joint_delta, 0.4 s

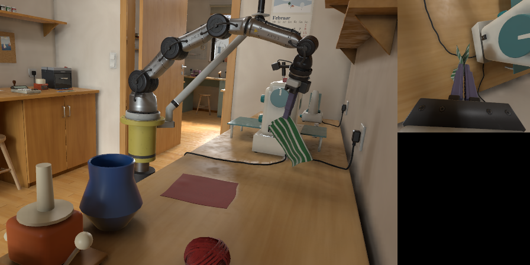R joints -43 46 11 49 17 85 12, 351 424 189, -33 8 -94, -44 87 23, 3. Camera 1186 -254 341, -90 38 -22, 37 92 6

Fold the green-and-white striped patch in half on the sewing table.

R499501503502504492499501
